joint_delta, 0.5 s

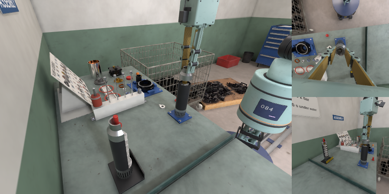R joints 37 21 112 0 47 -2, 551 -389 289, 0 0 -100, 57 82 0, 40. Torso joints 144. Base. Camera 1116 -163 508, -64 -53 -55, -63 78 -1

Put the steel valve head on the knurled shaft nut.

R500507508500484500490 B500500500
